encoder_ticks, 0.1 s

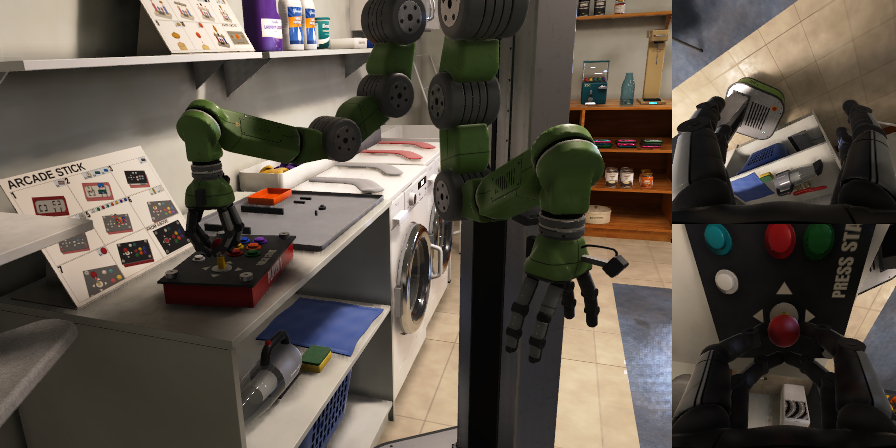R joints -19 10 39 59 127 139 -8, 536 -39 106, 0 0 -100, -90 43 0, 27, tips 18 -21 146, 18 22 147, -18 6 142, -18 -7 142. L joints 89 -21 13 125 106 164 -141, 86 440 75, 0 0 -100, 92 39 0, 126, tips 18 74 147, 18 -74 147, -18 -74 147, -18 74 147. Torso joints 817. Base. Camera 568 1068 477, -24 -93 -29, -96 27 -5
1830,2161,2494,2725,3493,3626,1953,27,18,-21,146,18,22,147,-18,6,142,-18,-7,142,3059,1813,2201,3474,3251,3914,449,126,18,74,147,18,-74,147,-18,-74,147,-18,74,147,817,0,0,2048

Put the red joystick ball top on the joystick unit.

1841,2195,2435,2755,3479,3642,2242,12,18,-9,143,18,3,141,-18,4,141,-18,-5,141,3058,1812,2201,3474,3250,3915,449,126,18,74,147,18,-74,147,-18,-74,147,-18,74,147,817,0,0,2048
